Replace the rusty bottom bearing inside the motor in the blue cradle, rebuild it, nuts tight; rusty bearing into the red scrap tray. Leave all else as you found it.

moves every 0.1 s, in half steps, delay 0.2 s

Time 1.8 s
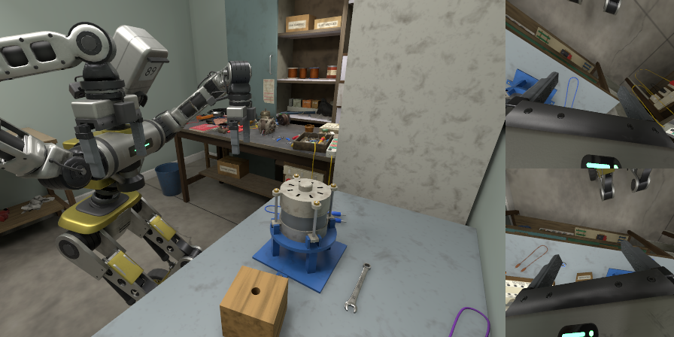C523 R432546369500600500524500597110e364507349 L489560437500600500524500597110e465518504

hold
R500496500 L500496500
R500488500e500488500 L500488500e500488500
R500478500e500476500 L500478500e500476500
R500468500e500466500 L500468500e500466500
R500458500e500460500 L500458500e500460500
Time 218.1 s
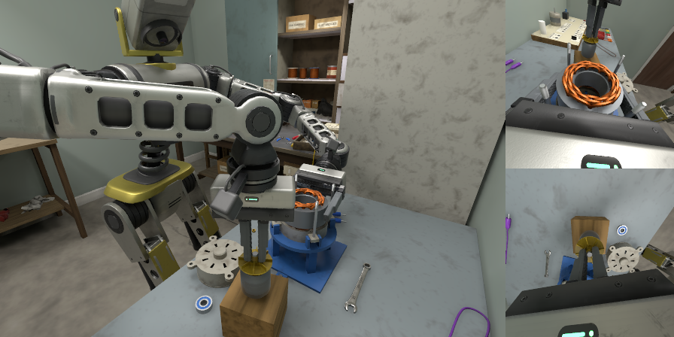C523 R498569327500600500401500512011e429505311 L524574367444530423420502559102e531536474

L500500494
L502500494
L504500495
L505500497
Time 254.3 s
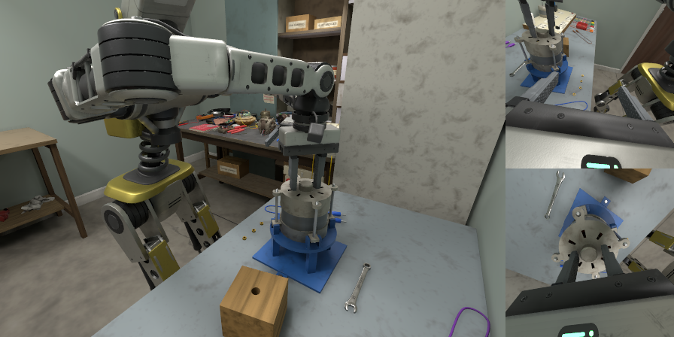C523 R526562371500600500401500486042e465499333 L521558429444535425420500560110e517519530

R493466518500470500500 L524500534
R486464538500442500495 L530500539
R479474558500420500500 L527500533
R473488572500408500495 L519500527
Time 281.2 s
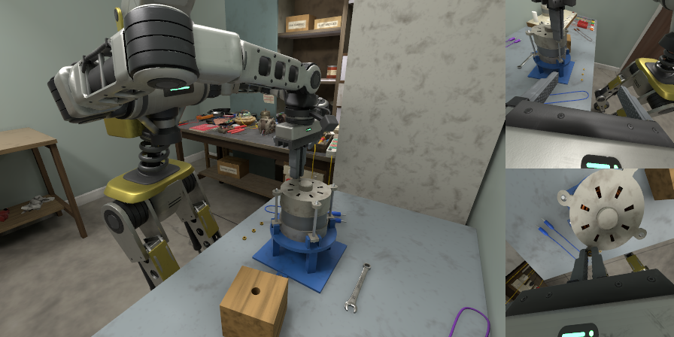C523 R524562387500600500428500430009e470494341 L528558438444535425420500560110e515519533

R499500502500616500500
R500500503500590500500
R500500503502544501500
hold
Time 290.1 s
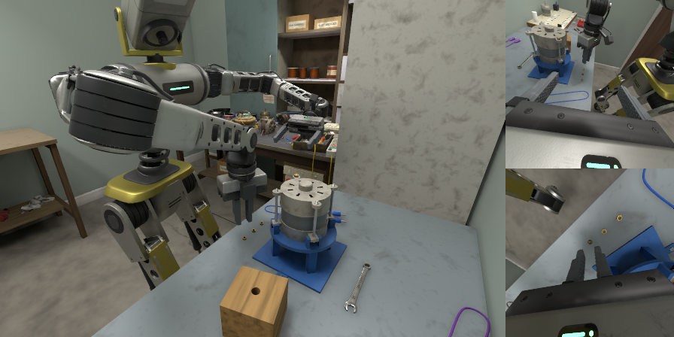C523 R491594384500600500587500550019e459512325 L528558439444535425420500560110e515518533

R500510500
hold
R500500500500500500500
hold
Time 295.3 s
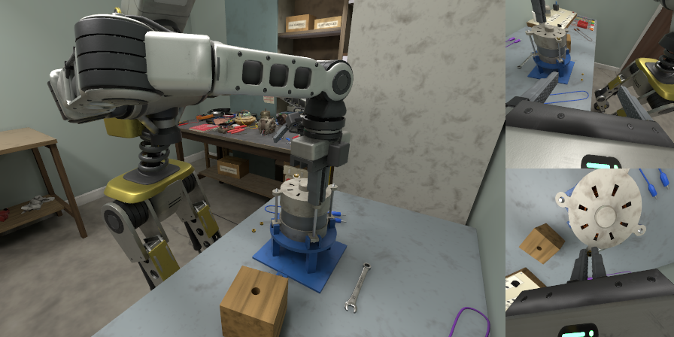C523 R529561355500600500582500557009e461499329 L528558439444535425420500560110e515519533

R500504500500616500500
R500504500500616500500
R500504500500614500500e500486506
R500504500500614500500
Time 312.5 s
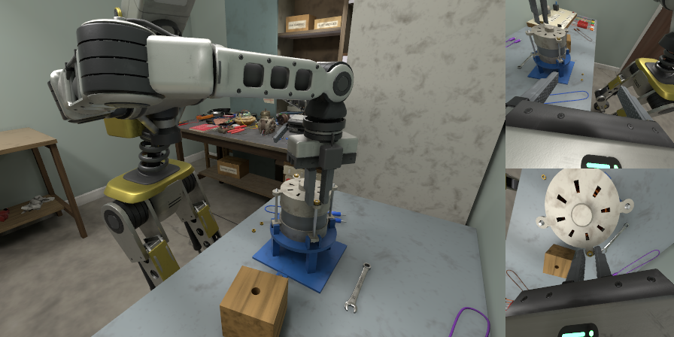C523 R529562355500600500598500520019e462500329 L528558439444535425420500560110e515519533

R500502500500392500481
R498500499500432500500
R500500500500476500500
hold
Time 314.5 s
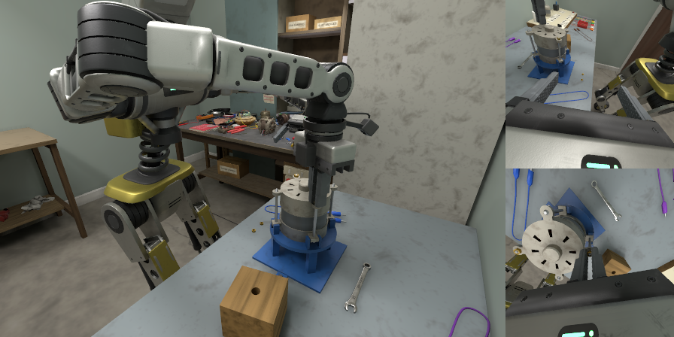C523 R529562355500600500529500404009e462496330 L528558438444535425420500560110e515519533

R497500503502614501500
R497500503502614501500e502482510
R497500503502616501500
R497500503502616501500
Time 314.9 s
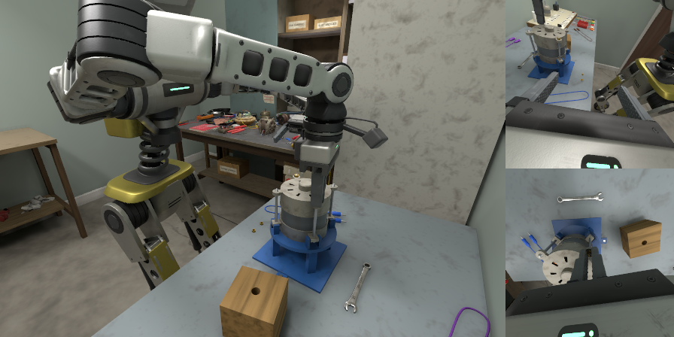C523 R529562355501600500455500411009e462493332 L528558438444535425420500560110e515519533

R499500504502616501500
R499500504502616501500
R499500504502614501500
R499500504502614501500
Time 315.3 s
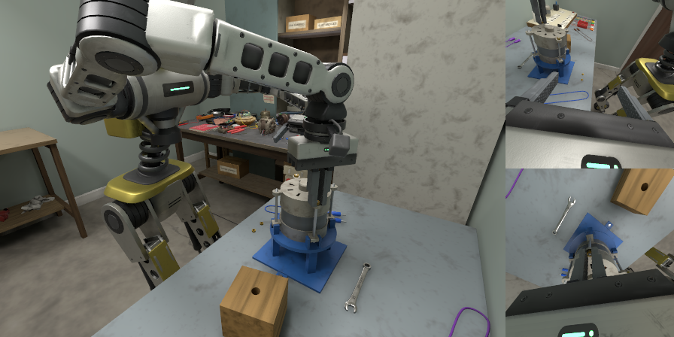C523 R529562355500600500401500488009e462489333 L528558438444535425420500560110e515519533

R499500504500608500500e503478515
R499500504500568500500
R499500504502524501500
hold
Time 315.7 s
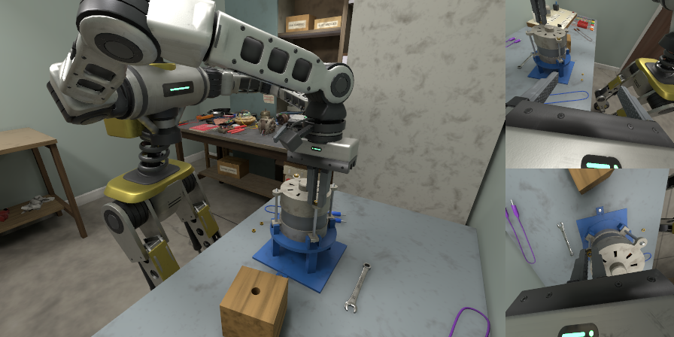C523 R529562355500600500420500559009e462486336 L528558438444535425420500560110e515519533

hold
R500500503500498500510
hold
hold
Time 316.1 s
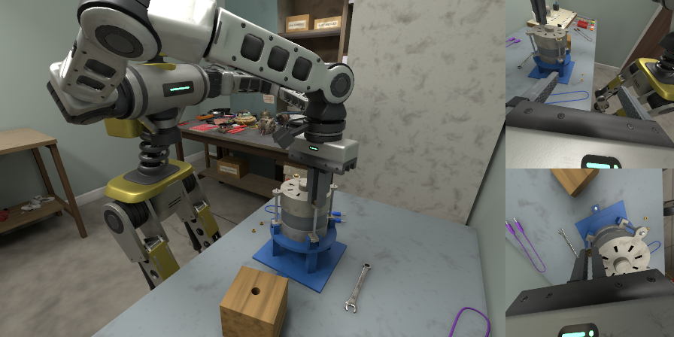C523 R529562355500600500433500575009e463485336 L528558438444535425420500560110e515519533

hold
R500500500500474500500
R500500500500428500500
R500500500500396500500
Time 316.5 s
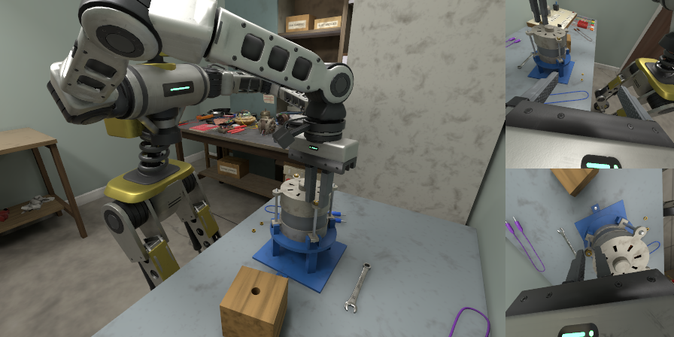C523 R529562355500600500433500574019e463485337 L528558439444535425420500560110e515519533

R500500500500386500500
R500500500500384500500
R500500500500384500500
R500500500500384500500
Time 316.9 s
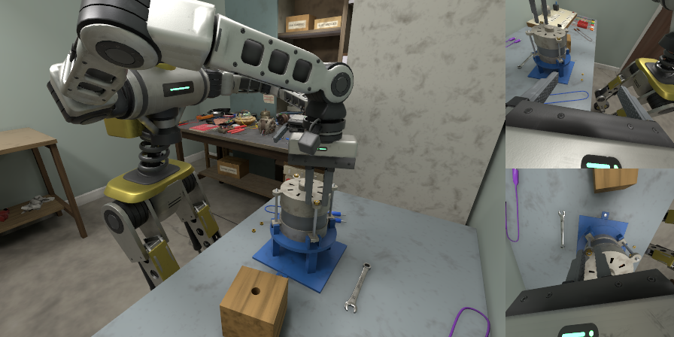C523 R529562355500600500404500526019e462488334 L528558439444535425420500560110e515519533

R500500500500384500500e500510494
R500500500500384500500
R500500500500384500500
R500502500500386500500
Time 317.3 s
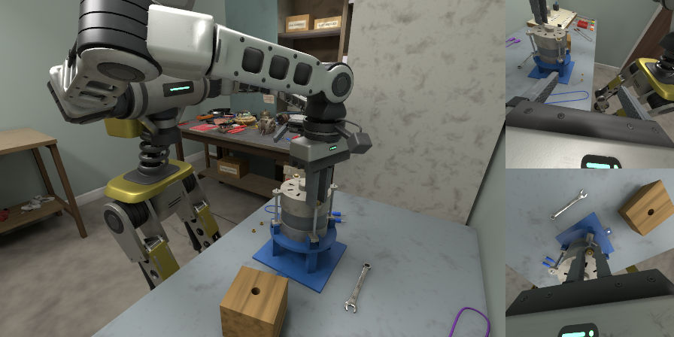C523 R529562355500600500425500434019e462492332 L528558439444535425420500560110e515519533

R500500500500386500500
R500500500500384500500
R500500500500384500500e498510496
R500500500500384500500
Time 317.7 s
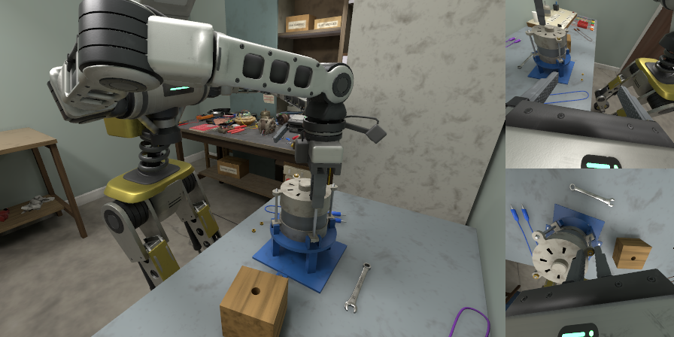C523 R529562355500600500502500400019e462495331 L528558439444535425420500560110e515519533

R500500500500384500500
R500500500500384500500
R500500500500384500500e501506498
R500500500500384500500
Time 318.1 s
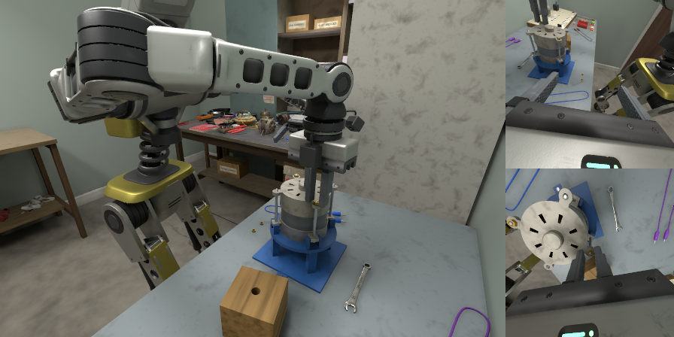C523 R529562355500600500578500437019e462498330 L528558439444535425420500560110e515519533

R500500500500386500500
R500502500500386500500
R500500500500384500500
R500500500500384500500
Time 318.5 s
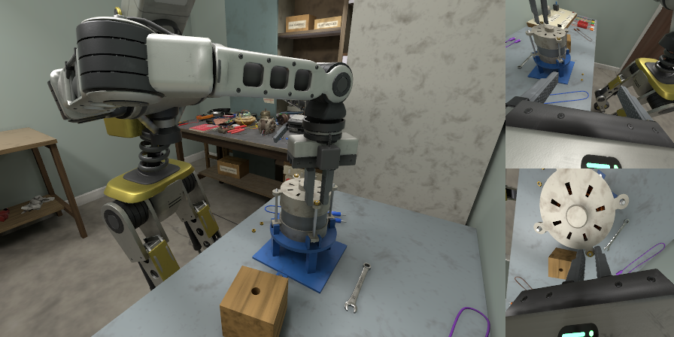C523 R529562355500600500598500519019e462500329 L528558439444535425420500560110e515519533

R498500499500384500500e498502499
R500500500500410500481
R500500500500456500500
hold
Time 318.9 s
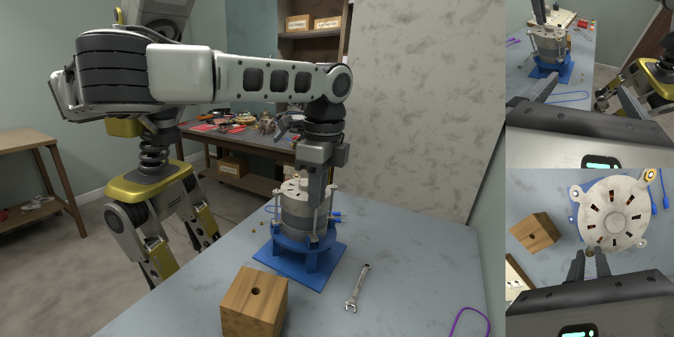C523 R528562355500600500548500588019e461502329 L528558439444535425420500560110e515519533

hold
R502500501500526500500
R502500501500570500500
R502500501500602500500
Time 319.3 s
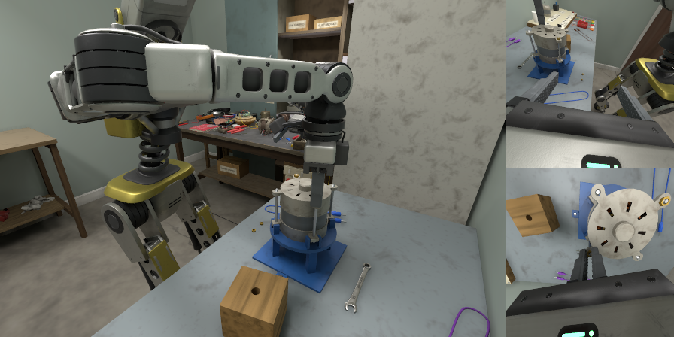C523 R528562355500600500530500595009e461502328 L528558438444535425420500560110e515519533

R502500501500610500500
R500500500502612501500
R500500500502612501500e502488504
R500500500500612500500
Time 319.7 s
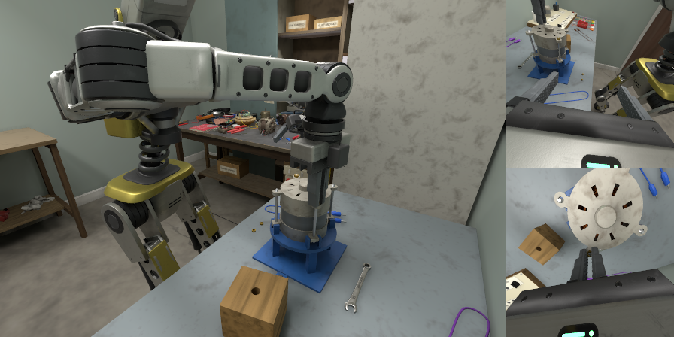C523 R529562355500600500582500557009e462501329 L528558438444535425420500560110e515519533

R500500500500612500500
R499500502500612500500
R499500502500612500500
R499500502500612500500e499484504
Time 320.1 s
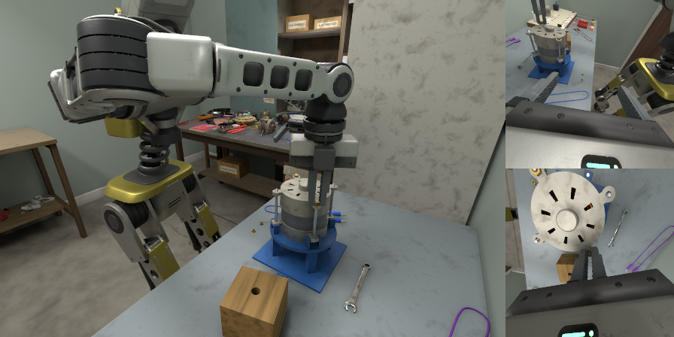C523 R529562355500600500597500476009e462499329 L528558439444535425420500560110e515519533

R497500500500612500500
R497500500502612501500
R496500502502612501500
R497500503502612501500
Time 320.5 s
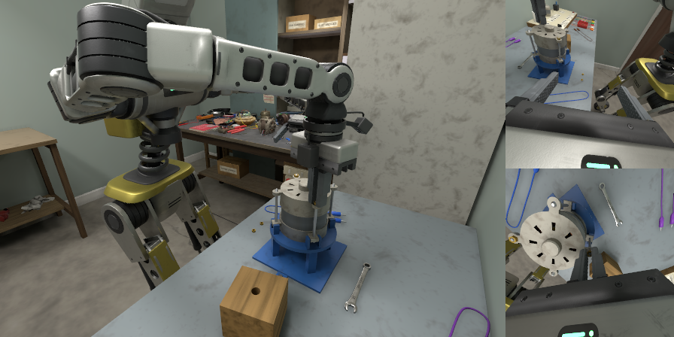C523 R529562355501600500546500411009e462496330 L528558439444535425420500560110e515519533

R497500503500610503500e499484507
R497500503502610501500
R497500503502612501500
R497500503502612501500
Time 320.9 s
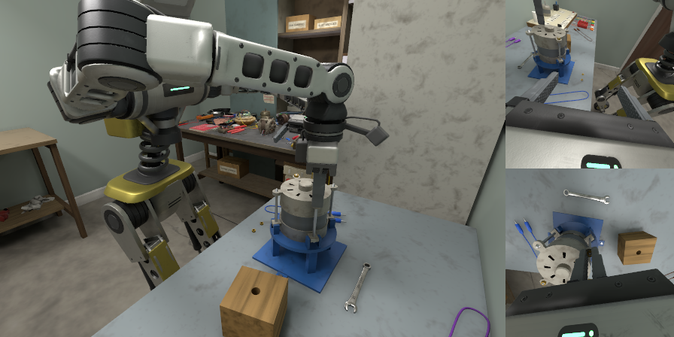C523 R529562355500600500465500407009e462494331 L528558438444535425420500560110e515519533

R496500505502612501500
R498500506502612501500e502478513
R499500504502612501500
R499500504502588501500
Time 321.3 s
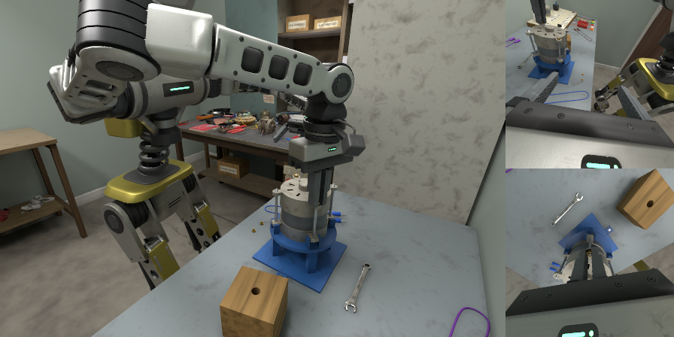C523 R529562355501600500407501464009e462491332 L528558438444535425420500560110e515519533

R499500504502544501500
hold
R499500504500502500500
hold
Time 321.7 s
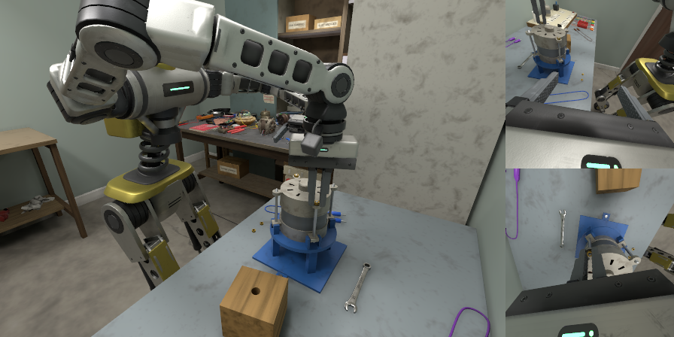C523 R529562355500600500403500523009e462488334 L528558438444535425420500560110e515519533

hold
R499500504500500500510
hold
hold
hold
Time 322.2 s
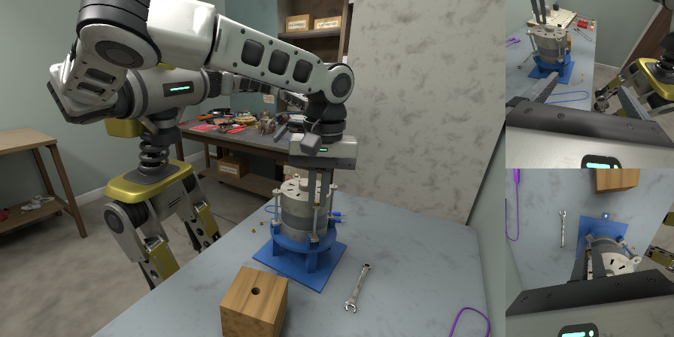C523 R529562355500600500403500524019e462488334 L528558438444535425420500560110e515519533

R500494500500498500500
R500480500500496500500
R494470513500476500500
R481468534500446500500
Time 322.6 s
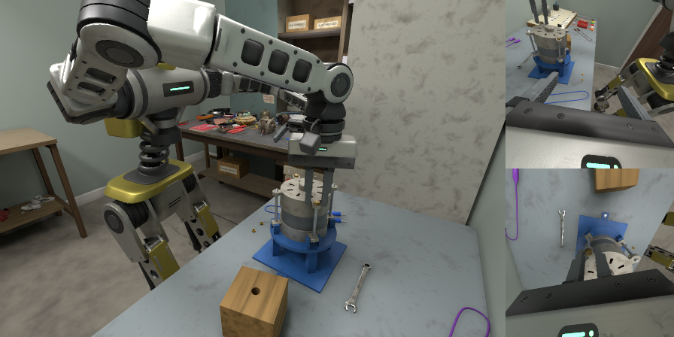C523 R528562355500600500403500524019e462487335 L528558439444535425420500560110e515519533

R469474555500422500500
R461484567500408500500
R459490573500404500500
R458494574500404500500
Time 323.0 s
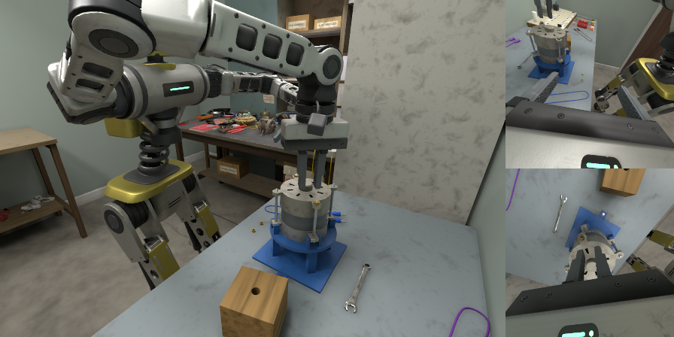C523 R525556362500600500401500488019e460485334 L528558439444535425420500560110e515519533

R458500577502402501500
R459506576502402501500
R460516571500402500500e517506514
R463534565500402500500e523512517
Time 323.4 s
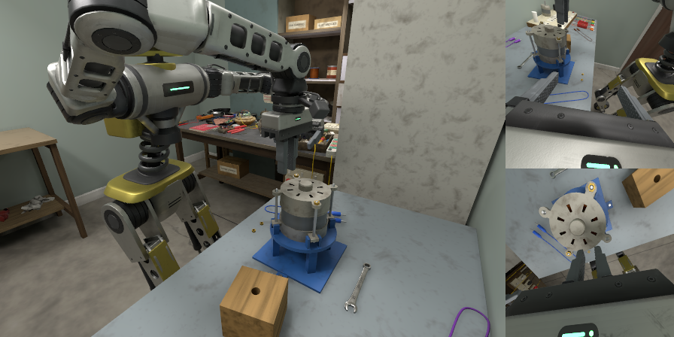C523 R516554379500600500435500424019e460484335 L528558439444535425420500560110e515519533

R468552556502404501500
R475566545502404501500
R481576534500402500500
R486580525500402500500
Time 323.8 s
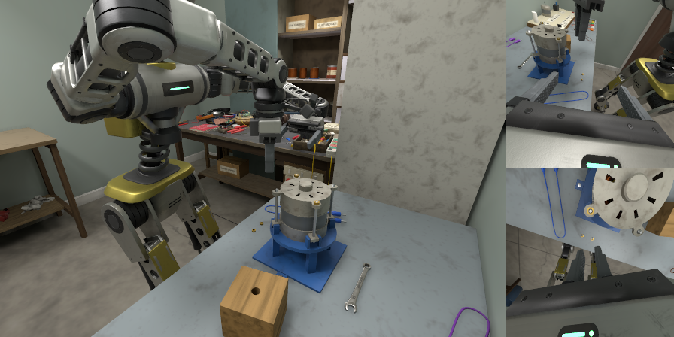C523 R507561393500600500504500400019e465488338 L528557439444535425420500560110e515518533

R490584518500404500500
R494584513501404498500e519548511
R495584509501404498500e517548511
R496584505500404500500e515548513
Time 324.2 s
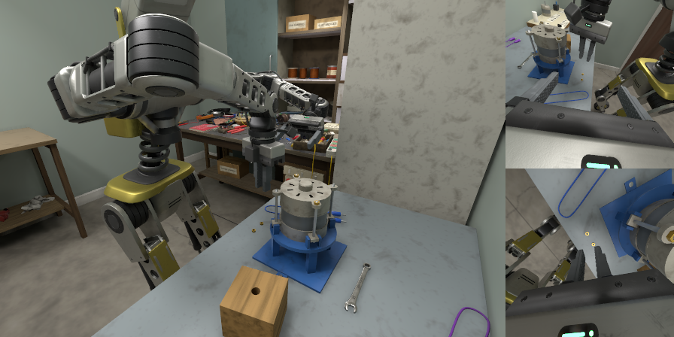C523 R504579399500600500570500429019e471499340 L528558439444535425420500560110e515519533

R499572502500420500500
R500550500500450500500
R500528500500476500500
R500510500500490500500
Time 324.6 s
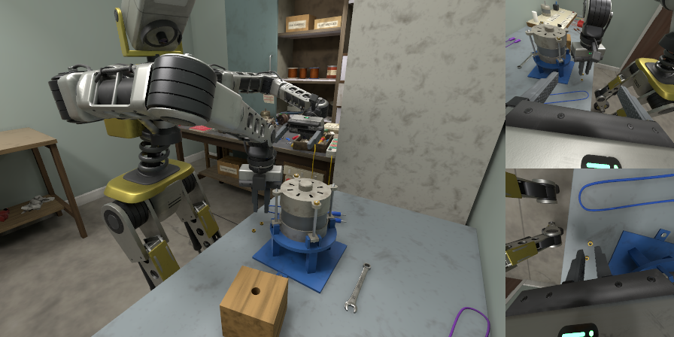C523 R503597400500600500599500489019e474509343 L528558439444535425420500560110e515519533

hold
hold
hold
hold
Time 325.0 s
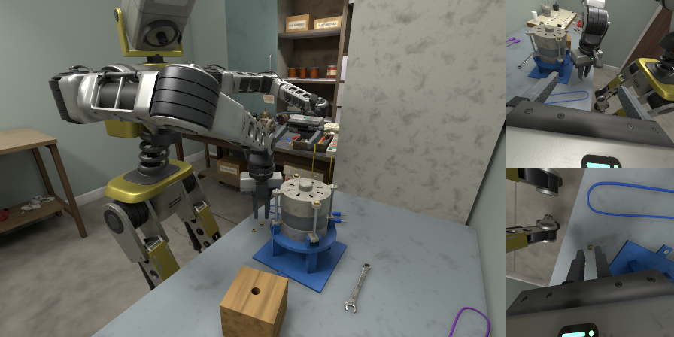C523 R503600400500600500600500501019e475511343 L528558439444535425420500560110e515519533

R500512500
R498524499
R498528499
R500524500
R500516500
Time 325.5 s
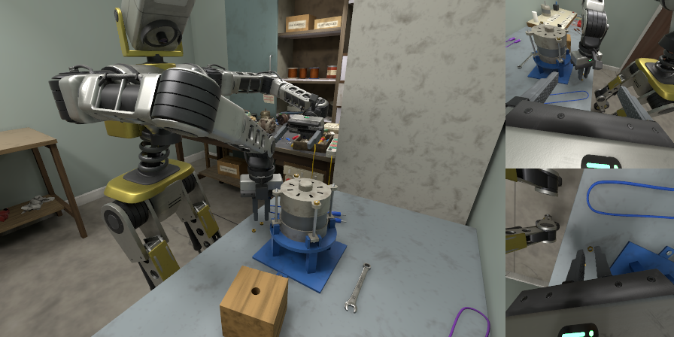C523 R503602400500600500600500501019e475513344 L528558439444535425420500560110e515519533

hold
hold
R500500500500500500481
hold
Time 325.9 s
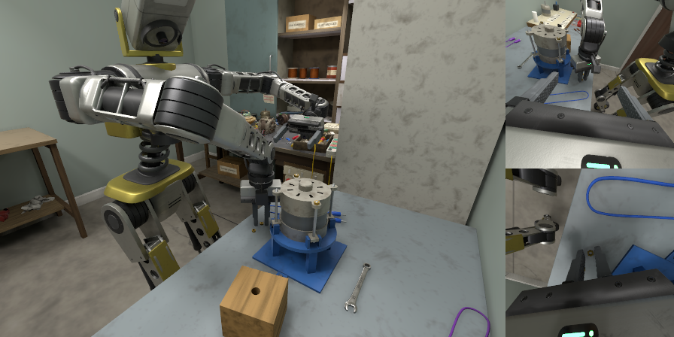C523 R503606400500600500600500500019e475515344 L528558439444535425420500560110e515519533

hold
hold
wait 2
R500488500500498500500
R500470500500492500500
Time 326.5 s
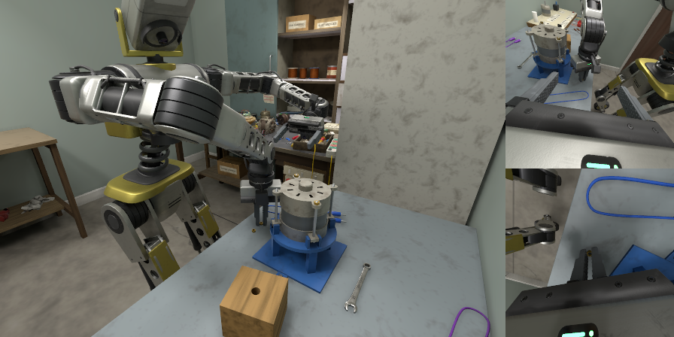C523 R503606400500600500600500500009e475515344 L528558439444535425420500560110e515519533

R501442498500468500500
R501420496500442500500
R503400490500422500500
R504388483500412500500
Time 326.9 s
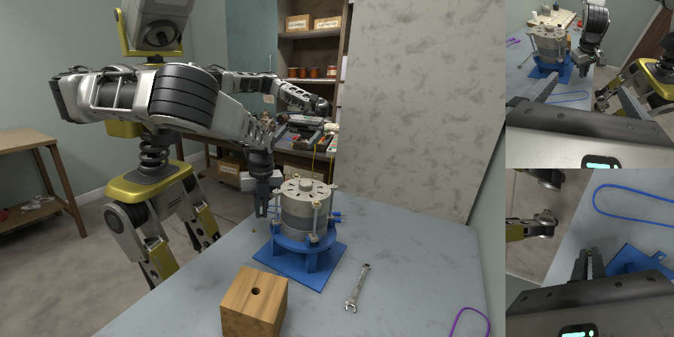C523 R503597400500600500598500518009e475511343 L528558439444535425420500560110e515519533

R506386471500408500500
R508390460499408502500
R511400444499406502500e456458465
R517412428500406500500
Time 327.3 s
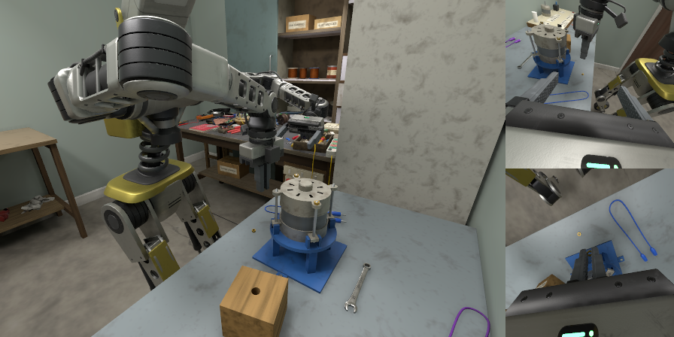C523 R505573395501600500567499574009e469498337 L528558439444535425420500560110e515519533

R520430418500410500500
R520450412499416502500
R517482425499430502500
R513510445500446500500
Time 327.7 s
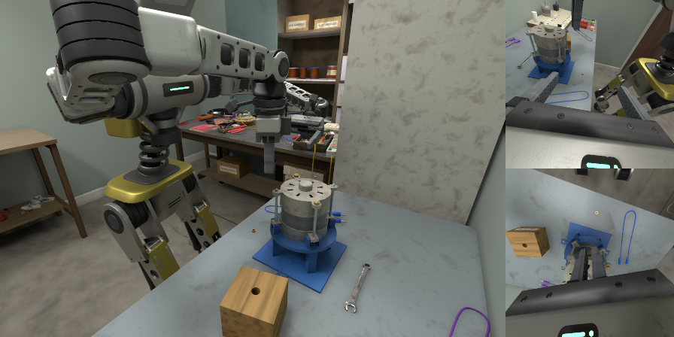C523 R508556381501600501513499599009e458493329 L528558439444535425420500560110e515519533

R509524471498464499500
R503526490498478499500
R500518500
hold
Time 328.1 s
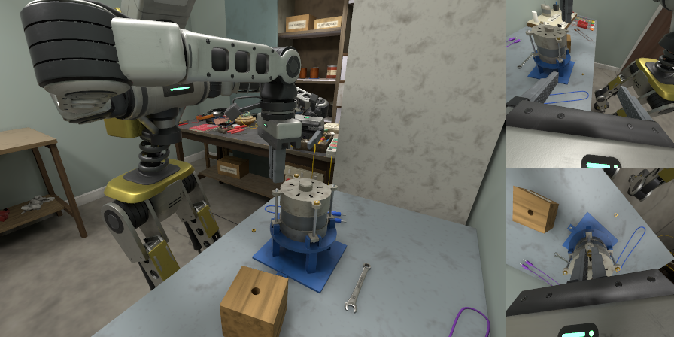C523 R510556369500600501472499596009e454496324 L528558438444535425420500560110e515519533

hold
hold
R500506500
R498510499
R498512499
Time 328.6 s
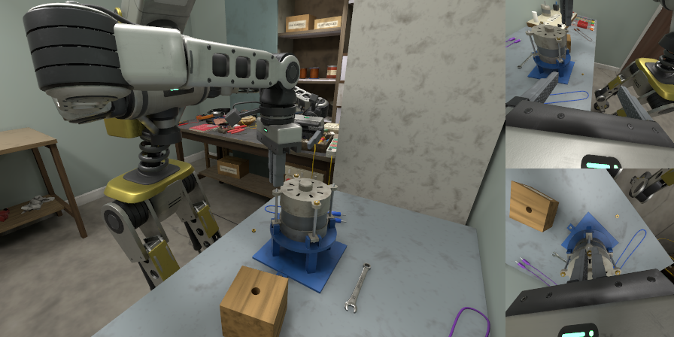C523 R510558369500600500468500595009e454497324 L528558439444535425420500560110e515519533

R500512500
R500512500e502498501
R500510500500508500500
R500504503500546500500
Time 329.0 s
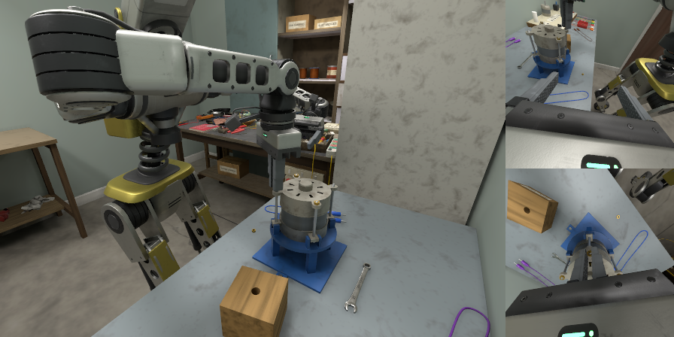C523 R510560369500600500468500595009e454498324 L528558439444535425420500560110e515519533

R500504503500590500500
R500504503500610500500
R500504503500614500500e500484506
R500504503500614500500
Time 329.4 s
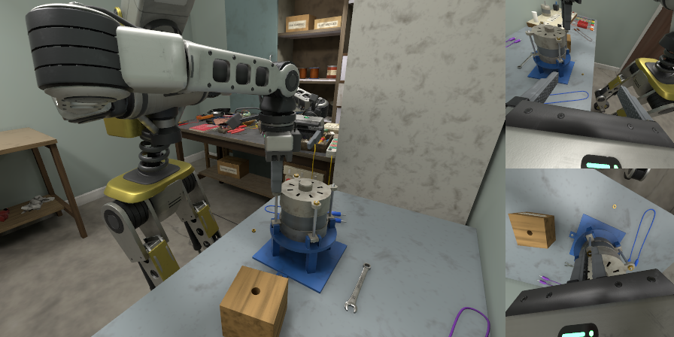C523 R510561369500600500512500599009e454497324 L528558439444535425420500560110e515519533

R500504503502614501500
R500504503502614501500
R500504503500614500500e500484506
R500504503500616500500
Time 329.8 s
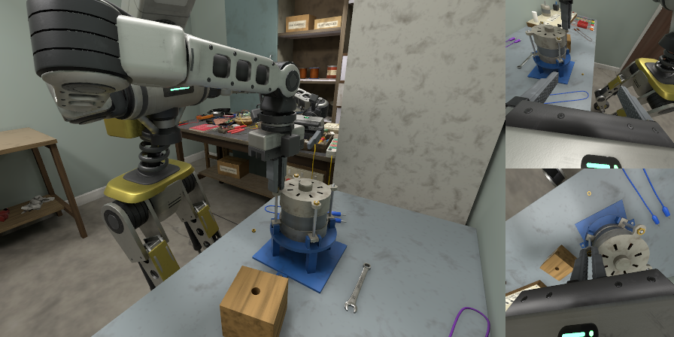C523 R510561369500600500576500565009e455495325 L528558439444535425420500560110e515519533

R500504503500616500500
R500504503500614500500
R500504503500614500500e500484506
R499504502501614498500
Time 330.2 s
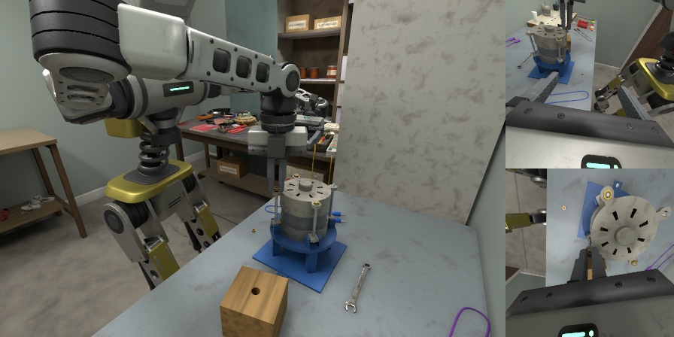C523 R511561369500600500597500474009e455492326 L528558438444535425420500560110e515519533

R499502502501614498500
R499502502502616501500e501484508
R499502502502616501500
R499502502500614500500
